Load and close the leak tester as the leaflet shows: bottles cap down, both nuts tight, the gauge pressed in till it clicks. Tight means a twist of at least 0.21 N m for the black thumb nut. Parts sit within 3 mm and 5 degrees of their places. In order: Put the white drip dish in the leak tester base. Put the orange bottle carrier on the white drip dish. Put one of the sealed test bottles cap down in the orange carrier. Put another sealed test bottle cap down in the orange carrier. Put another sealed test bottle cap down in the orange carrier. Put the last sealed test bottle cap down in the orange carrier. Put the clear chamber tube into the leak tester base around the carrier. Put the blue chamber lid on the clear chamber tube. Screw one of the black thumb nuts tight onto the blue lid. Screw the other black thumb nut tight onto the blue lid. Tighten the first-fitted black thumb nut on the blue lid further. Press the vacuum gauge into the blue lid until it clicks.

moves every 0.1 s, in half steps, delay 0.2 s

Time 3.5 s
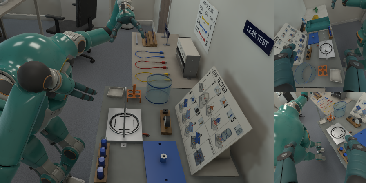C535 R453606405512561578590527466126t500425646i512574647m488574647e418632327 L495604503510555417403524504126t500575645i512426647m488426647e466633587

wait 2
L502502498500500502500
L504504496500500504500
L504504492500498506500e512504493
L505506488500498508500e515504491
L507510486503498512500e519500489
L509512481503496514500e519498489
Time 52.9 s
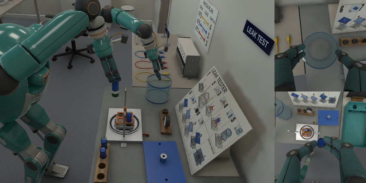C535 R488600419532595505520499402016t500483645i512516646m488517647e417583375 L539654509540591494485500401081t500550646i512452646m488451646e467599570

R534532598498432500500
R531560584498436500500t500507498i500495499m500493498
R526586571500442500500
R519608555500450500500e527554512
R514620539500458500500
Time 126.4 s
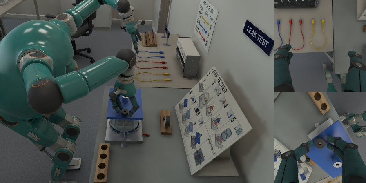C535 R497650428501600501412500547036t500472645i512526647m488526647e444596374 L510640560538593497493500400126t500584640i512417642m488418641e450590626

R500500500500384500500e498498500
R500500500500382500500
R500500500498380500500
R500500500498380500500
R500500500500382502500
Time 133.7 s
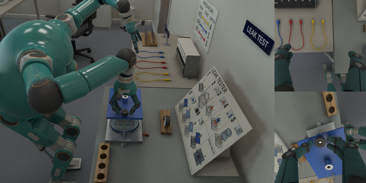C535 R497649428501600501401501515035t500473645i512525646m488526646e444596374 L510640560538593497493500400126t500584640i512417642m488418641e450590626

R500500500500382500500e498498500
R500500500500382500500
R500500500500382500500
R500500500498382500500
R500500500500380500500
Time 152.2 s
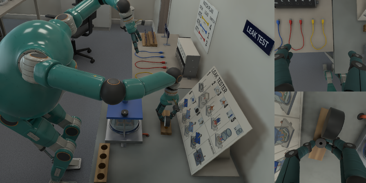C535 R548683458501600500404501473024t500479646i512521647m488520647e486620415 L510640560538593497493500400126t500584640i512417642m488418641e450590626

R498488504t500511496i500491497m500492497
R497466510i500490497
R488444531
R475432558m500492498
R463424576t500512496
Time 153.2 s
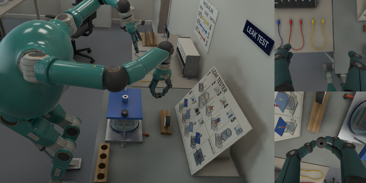C535 R538661476501600500405501470021t500482645i512520647m488520646e487609421 L510640560538593497493500400126t500584640i512417642m488418641e450590626

R463466516500394502500t500515494i500487496
R465468510500396500500
R466470504500396500500e495484490
R466470502500394502500e493482488
R466474498498394502500e493490486
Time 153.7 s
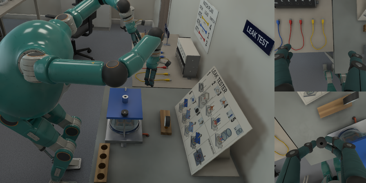C535 R526649484501600501474501403020t500482645i512520646m488519646e487604421 L510640560538593497493500400126t500584640i512417642m488418641e450590626

R466472496500394500500
R465478492498394502500e491482483
R467478490498394502500e487474483
R467478488500394502500
R467480486500394502500e487482479
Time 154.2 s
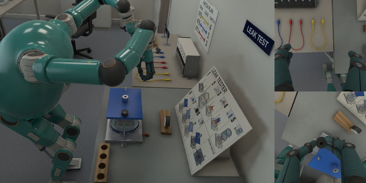C535 R516641483500600501568500426020t500482645i512520646m488519646e485600417 L510640560538593497493500400126t500584640i512417642m488418641e449590626

R467478482500394500500e485478477
R465480478498396500500e486492475
R462484476498394502500e484490473
R460486472498394502500e478482467
R460492470500404502500e478490465
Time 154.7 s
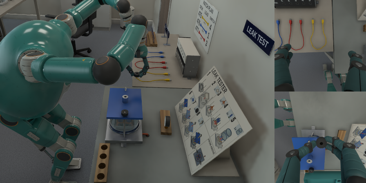C535 R506636479501600500599499517020t500482645i512520646m488519646e481596411 L510640560538593497493500400126t500584640i512417642m488418641e450590626

R462502470500420502500e482508465
R475510477498444500500
R487514489498472500500
R498512496500490502500
R500508500
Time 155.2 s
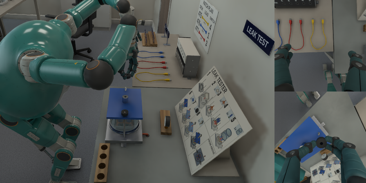C535 R497635472501600500556500583020t500482645i512520646m488519646e476595402 L510640560538593497493500400126t500584640i512417642m488418641e450590626

R500504500
hold
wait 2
R498502500
R496504498
R496506498
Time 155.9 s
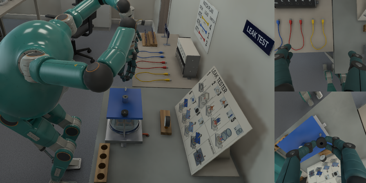C535 R496637471500600500552500585020t500482645i512520646m488519646e476596401 L510640560538593497493500400126t500584640i512417642m488418641e450590626

R498508498
R500510500
R500512500
R498510500
R498510500
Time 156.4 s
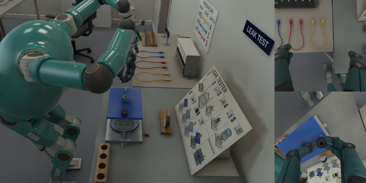C535 R495639471500600500552500585020t500482645i512520646m488519646e476597401 L510640560538593497493500400126t500584640i512417642m488418641e450590626

R500510500
R500512500
R500512500
R500510500
R500510500
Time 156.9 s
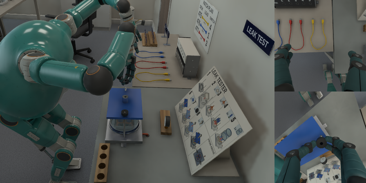C535 R495642471500600500552500585020t500482645i512520646m488519646e476599400 L510640560538593497493500400126t500584640i512417642m488418641e450590626

R500510500
R500510500
R500510500
R500510500
R500510500
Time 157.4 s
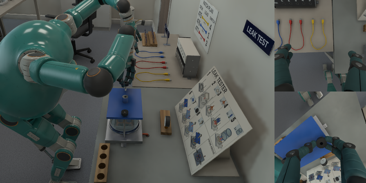C535 R495644471500600500552500585020t500482645i512520646m488519646e476600400 L510640560538593497493500400126t500584640i512417642m488418641e450590626

R500510500
R500510500
R500510500
R500510500
R500512500
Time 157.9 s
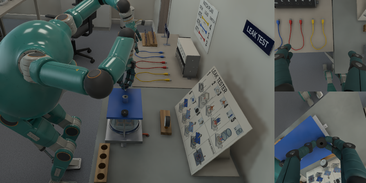C535 R495647471500600500552500585020t500482645i512520646m488519646e476602400 L510640560538593497493500400126t500584640i512417642m488418641e450590626

R500512500
R500508500
R500500500
hold
hold
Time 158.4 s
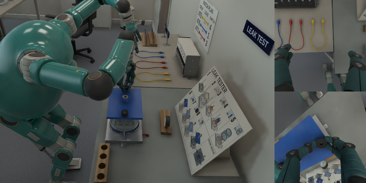C535 R495650471500600500552500585020t500482645i512520646m488519646e476603399 L510640560538593497493500400126t500584640i512417642m488418641e450590626

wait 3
R500500504500512500500
R502500506500530500500
R502502506500564500500
R502502504500596498500
R502500504500612498500e496482500
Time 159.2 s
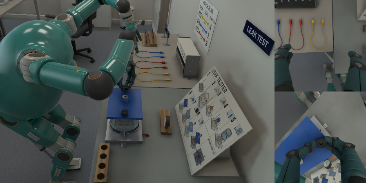C535 R496650471499600500566501576020t500482645i512519646m488519645e476603400 L510640560538593497493500400126t500584640i512417642m488418641e450590626

R502500502500616498500
R502500502500616498500
R504500502500616498500
R504500500500616498500e496482502
R504500500500616498500
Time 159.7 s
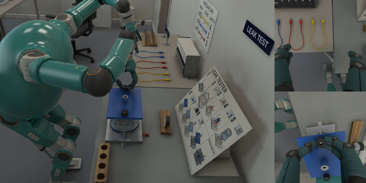C535 R495650471500600499598500482020t500481645i512519646m488519645e476600400 L510640560538593497493500400126t500584640i512417642m488418641e450590626

R504500500500618498500
R504500498500616498500
R502500498500616498500e494482498
R502500498500616498500
R502500496500616498500
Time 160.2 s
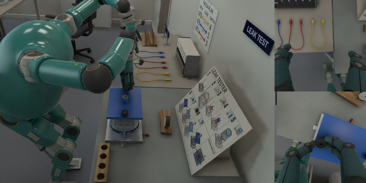C535 R496650472500600500530500405020t500481645i512519646m488519645e475597400 L510640560538593497493500400126t500584640i512417642m488418641e450590626

R502500496500616500500e494486498
R500500496500616500500
R500500496498616500500
R498500496498616500500e496486500
R498500496500614498500
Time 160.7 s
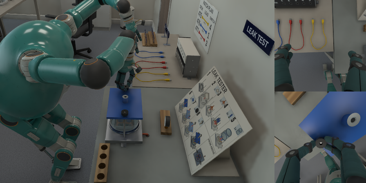C535 R496650472500600500430500429020t500481645i512519646m488518645e474593400 L510640560538593497493500400126t500584640i512417642m488418641e450590626

R496500496500616498500e492480500
R496500498500618500500
R496500498500616500500
R496500498500614500500
R496500500500614500500e494482502
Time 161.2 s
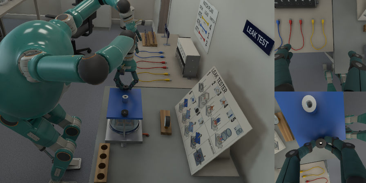C535 R496650471500600500404500529020t500481645i512519646m488518645e473588401 L510640560538593497493500400126t500584640i512417642m488418641e450590626

R496500500500614500500
R496500500500616500500
R498500502500610500500
R498500502500566500500
R498500502502524500500
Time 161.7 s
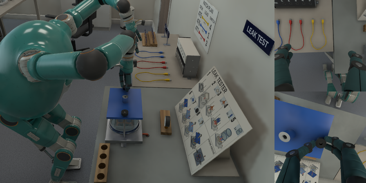C535 R496650471500600499480501598020t500481645i512519646m488518645e471585401 L510640560538593497493500400126t500584640i512417642m488418641e450590626

hold
hold
R500500500
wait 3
R498500502t500510497i500493498m500494499
R498500504500498500500t500502500i500499500m500499500
R498500504500490500500t500499500i500501500m500501500
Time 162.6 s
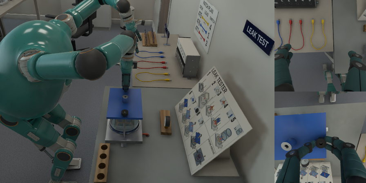C535 R496650471500600500499500600020t500481645i512519646m488518645e471585401 L510640560538593497493500400126t500584640i512417642m488418641e450590626

R498500502500474500500t500498500i500503500m500503500
R498500500500438500500t500497499i500504500m500504500
R500500500500404500500t500494499i500506500m500506500
R502500502500388500500t500494499m500505500
R502502500500384502500t500496500e504510500
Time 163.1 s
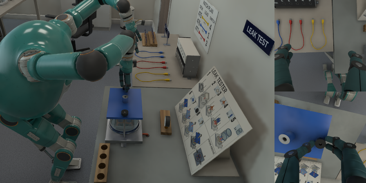C535 R496650471500600500465500594028t500477646i512522646m488522646e471586401 L510640560538593497493500400126t500584640i512417642m488418641e450590626

R500500500500382502500t500499500m500501501
R500500500500384500500
R500500500500382500500
R500500500500382500500e504510502
R500500500500384500500
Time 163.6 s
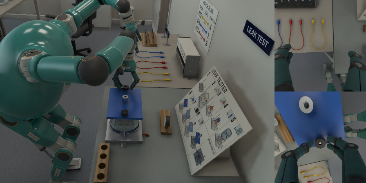C535 R496650471500600500401500512036t500472645i512526646m488526647e473590400 L510640560538593497493500400126t500584640i512417642m488418641e450590626

R500500500500384502500
R500500500500382502500
R500500500500382500500e504510502
R500500500500382500500
R500500500500384500500
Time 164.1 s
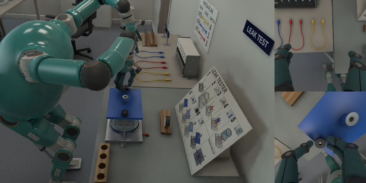C535 R496650471499600500445500416036t500472645i512526646m488526647e474594400 L510640560538593497493500400126t500584640i512417642m488418641e450590626

R500502500500384502500
R500500500500384502500e502508500
R500500500500382500500
R500500500500382500500
R500500500500384500500
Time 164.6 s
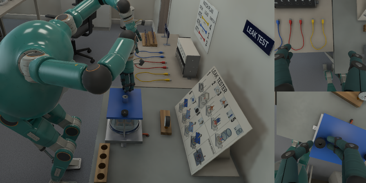C535 R496650471500600500550500414036t500472645i512526646m488526647e475597400 L510640560538593497493500400126t500584640i512417642m488418641e450590626

R500500500500384502500e504510504
R500500500500384502500
R500500500500382500500
R500500500500384500500e504512504
R500500500500384502500
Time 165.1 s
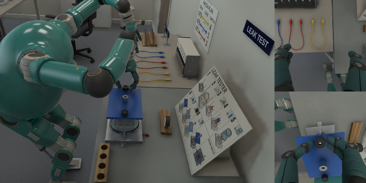C535 R496650471500600500600500506036t500472645i512526646m488526647e476601400 L510640560538593497493500400126t500584640i512417642m488418641e450590626

R500500500500382502500
R500500500500392500500e502506502
R500500500500434500500
R500500500500476500500
hold
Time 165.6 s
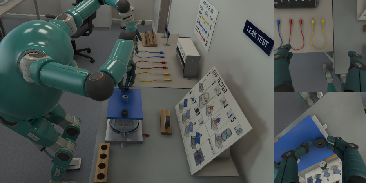C535 R496650471500600500546500589036t500472645i512526646m488526647e477604400 L510640560538593497493500400126t500584640i512417642m488418641e450590626

hold
Rt500504500i500496500m500495500
R500498500t500505500i500495500
R500498500500504500500t500505500m500494500
R500498500500506500500t500505500i500495500m500495500
R500500500500510500500t500505500i500495500m500496500
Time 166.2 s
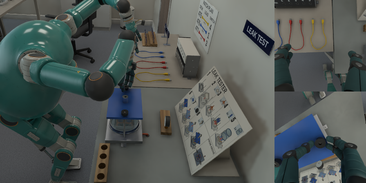C535 R496650471500600500542500591029t500476645i512522646m488522647e477604400 L510640560538593497493500400126t500584640i512417642m488418641e450590626

R500500500500522500500t500502500i500499500m500499500
R500500502500560500500t500507498i500497499m500495498
R500500502500596498500t500513495i500492497m500490496
R500500502500612498500t500515493i500490496m500488495e494482500
R500500500500616498500t500517494i500489497m500487496
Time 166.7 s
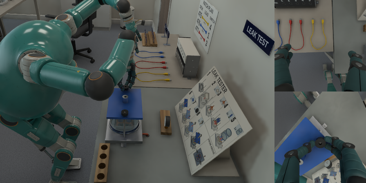C535 R496650471500600500570500571022t500479646i512518646m488518647e477603400 L510640560538593497493500400126t500584640i512417642m488418641e450590626

R500498500500616500500t500516494i500490497
R500498500500616500500
R502498500500618498500e496484500
R500498500500618498500
R500498500500618498500
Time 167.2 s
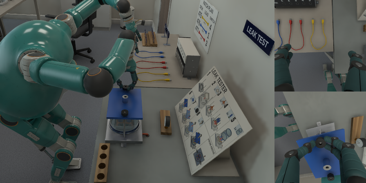C535 R496650471500600500595500470020t500480645i512517646m488517647e476600400 L510640560538593497493500400126t500584640i512417642m488418641e450590626

R502498500500618500500e496484500
R500498500500618500500
R500498500500618498500
R500498500500616498500e494482498
R500498498500616498500
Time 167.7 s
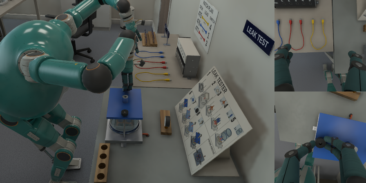C535 R496650472499600500515500401020t500480645i512517646m488517647e475596400 L510640560538593497493500400126t500584640i512417642m488418641e450590626

R500498498500618498500
R500498498500618498500
R500498500500618500500e496486502
R498498500500616500500
R498498500500616498500e494482500
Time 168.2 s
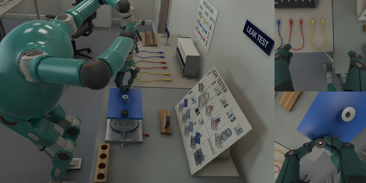C535 R496650471500600500418500442020t500480645i512517646m488517647e474593400 L510640560538593497493500400126t500584640i512417642m488418641e450590626

R498498500500616498500
R498498500500618498500
R498498500500618500500e494484500
R498498500500618500500
R498498500500618498500
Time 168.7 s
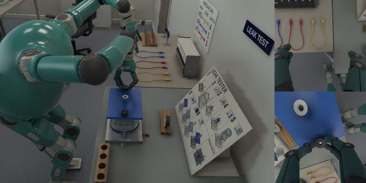C535 R496650471500600500412500547020t500480645i512517646m488517647e473589401 L510640560538593497493500400126t500584640i512417642m488418641e450590626

R498498500500616498500e494482504
R498498500500608498500
R500498500500568500500
hold
hold
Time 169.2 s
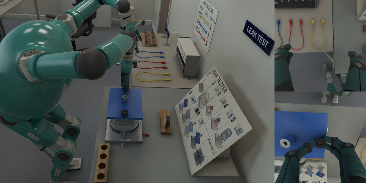C535 R496650471500600500495500600020t500480645i512517646m488517647e471585401 L510640560538593497493500400126t500584640i512417642m488418641e450590626

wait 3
R498496500
hold
hold
Rt500512496i500492498m500490497
R500496500500498500500t500504499i500497499m500497499
R500496500500490500500t500499500i500501500m500501500
R498498500500476500500t500498500i500502500m500502500
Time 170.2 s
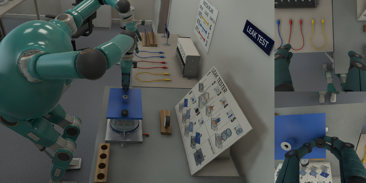C535 R496650471500600500499500600021t500480645i512517646m488517647e471585401 L510640560538593497493500400126t500584640i512417642m488418641e450590626

R498498500500438500500t500497500i500503500m500503500
R500500500500402500500t500496500i500504500m500504500e504510500
R500500500500388502500t500494500i500506500m500508500
R500500500500384502500t500497500m500506500
R500502500500382500500e504512500
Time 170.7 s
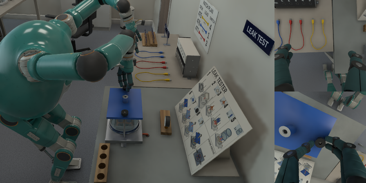C535 R496649471500600500446500584030t500475646i512522647m488522647e472586401 L510640560538593497493500400126t500584640i512417642m488418641e450590626

R500500500500382500500m500501500
R500498500500384500500i500501500
R500500500500384500500
R500502500500382502500e504510500
R500500500498382502500
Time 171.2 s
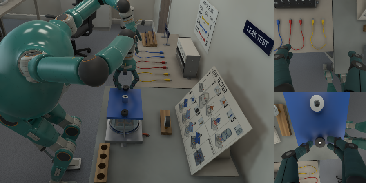C535 R496649471500600500400500500037t500472646i512526647m488526647e473590400 L510640560538593497493500400126t500584640i512417642m488418641e450590626

R500500502500382500500
R500500502500384500500
R500500500500386502500e504510502
R500500500500384502500
R500500500500382500500
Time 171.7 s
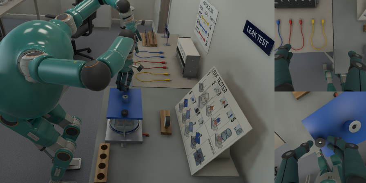C535 R496649471500600500465500406037t500472646i512526647m488526647e474594400 L510640560538593497493500400126t500584640i512417642m488418641e450590626

R500500500500382500500
R500500500500384502500e502510498
R500500500500384502500
R500500500500384500500
R500500500500384500500
